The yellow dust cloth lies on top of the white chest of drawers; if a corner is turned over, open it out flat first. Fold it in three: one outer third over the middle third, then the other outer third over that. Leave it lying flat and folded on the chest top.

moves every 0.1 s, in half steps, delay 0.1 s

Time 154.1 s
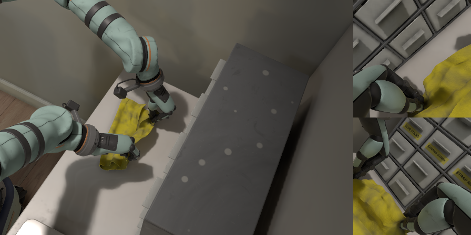C560 R503704337535594506594466491000t513533605i518540605m505540606e434626286 L517711368484599498408486536000t512465605i518459605m503459606e444657425

R496498499500500494500 L488478510485506471500t503480492i498513494m501506496
R495500497498500492500 L485480511484506469500t504480492m501507497
R495500497500500494500 L481482512484506469500t504480492i500513494
R495498497500500494500 L476484512484504469500t502500499i501499500m500499499
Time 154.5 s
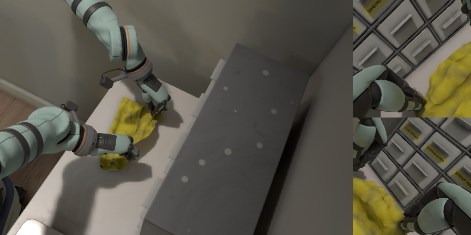C560 R503704337538592505592462491000t513533605i518540605m505540606e434626287 L515707370506599488409511539000t511462605i518459605m504459606e437658438

L476484510484504469500m500499499
R497498499499500496500 L480486509485504473500
R497498499 L483490507490504480500t501496499i499503499
L490494503494502489500t501495499i499504499m500501500
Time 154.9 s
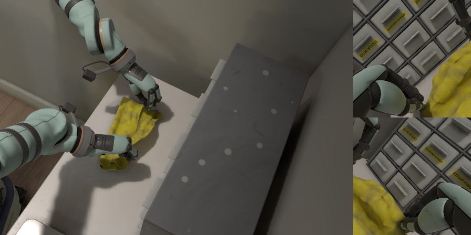C560 R502704337542591505591459492000t513533605i518540605m505540606e434626287 L511704372528593476416536540000t512464605i518457606m503458605e429662446

R497496497 L496498499
Lt501497499i499503499
Lt501498499i499502499
Lt501498499m500500499
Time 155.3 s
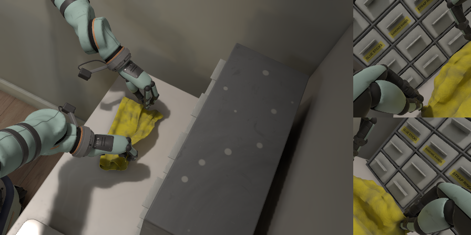C560 R502704337541591505591459492000t513533605i518540605m505540606e434626287 L511704372529592475416538540000t512464605i518458605m503458606e429662447

Lt501498499i501500500
L497496499t501497499i501500500m500501500
Lt501496499m500501500
hold
Lt501497499
Lt501498499i500499500
hold
Lt501497499
Li500499500
Lt501496499
hold
hold
Lt501497499
hold
hold
hold
hold
hold
hold
hold
Lt500497499
hold
hold
hold
hold
hold
hold
hold
hold
hold
hold
hold
Li501499500
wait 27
Lt501497499i500499500
hold
